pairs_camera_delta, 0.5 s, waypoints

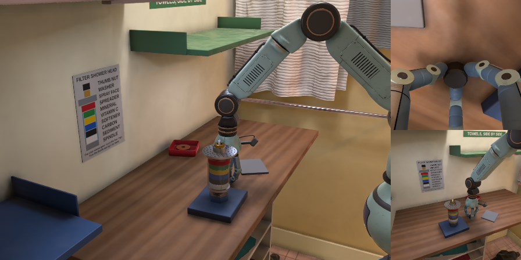R 103 153 1291, 1 94 33, -36 31 -88, 25, tips 0 -21 146, 18 10 146, -18 10 146. Base. Camera 599, -1 -94 -34

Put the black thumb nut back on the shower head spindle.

position x=+1 y=-36 z=-19 rotation rx=-0.1 ry=-9.0 rz=-3.1 grip=-15 thumb thumb_x=+0 thumb_y=+12 thumb_z=-5 index index_x=-15 index_y=-8 index_z=-8 middle middle_x=+15 middle_y=-9 middle_z=-8 | base forward=+0 left=+0 turn_left=+0.0
